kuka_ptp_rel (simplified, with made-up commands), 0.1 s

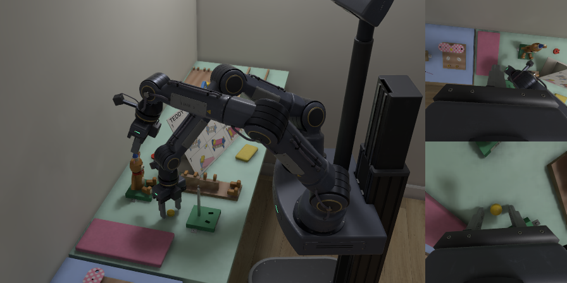R joints -26 66 -8 75 -15 48 81, 535 4 23, 0 0 -100, -74 -68 0, 55. L joints -9 37 20 60 -34 74 12, 616 103 352, 33 -9 -94, -26 -97 0, 0. Torso joints 460. Base. Camera 412 1288 1191, -1 -82 -57, -100 2 0

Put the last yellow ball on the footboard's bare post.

R: PTP_REL {A1 0.11, A2 0.19, A3 -0.02, A4 -0.09, A5 -0.01, A6 -0.14, A7 -0.07}
